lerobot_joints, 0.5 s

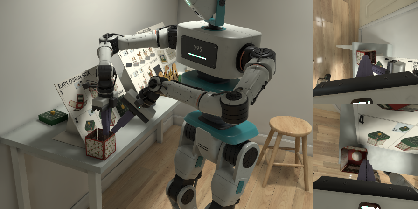R joints 81 39 -92 98 -98 83 121, 470 -178 79, 0 0 -100, -89 -47 0, 0. L joints 76 26 -88 108 54 -57 -52, 495 -65 146, 40 -50 -77, 48 -60 64, 0. Torso joints 390. Base. Camera 1179 1036 802, -58 -72 -39, -79 62 3
{"right_j1.pos": 81.2, "right_j2.pos": 39.2, "right_j3.pos": -92.2, "right_j4.pos": 97.7, "right_j5.pos": -98.1, "right_j6.pos": 83.5, "right_j7.pos": 121.4, "right_grip.pos": 0, "left_j1.pos": 76.4, "left_j2.pos": 25.9, "left_j3.pos": -87.9, "left_j4.pos": 108.0, "left_j5.pos": 54.1, "left_j6.pos": -56.6, "left_j7.pos": -52.1, "left_grip.pos": 0, "t1.pos": 390.4, "forward.pos": 0.0, "left.pos": 0.0, "turn_left.pos": 0.0}

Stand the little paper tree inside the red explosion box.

{"right_j1.pos": 81.1, "right_j2.pos": 40.2, "right_j3.pos": -92.1, "right_j4.pos": 99.0, "right_j5.pos": -98.2, "right_j6.pos": 83.6, "right_j7.pos": 123.0, "right_grip.pos": 16, "left_j1.pos": 76.5, "left_j2.pos": 25.8, "left_j3.pos": -87.9, "left_j4.pos": 108.0, "left_j5.pos": 54.2, "left_j6.pos": -56.6, "left_j7.pos": -52.1, "left_grip.pos": 0, "t1.pos": 390.4, "forward.pos": 0.0, "left.pos": 0.0, "turn_left.pos": 0.0}
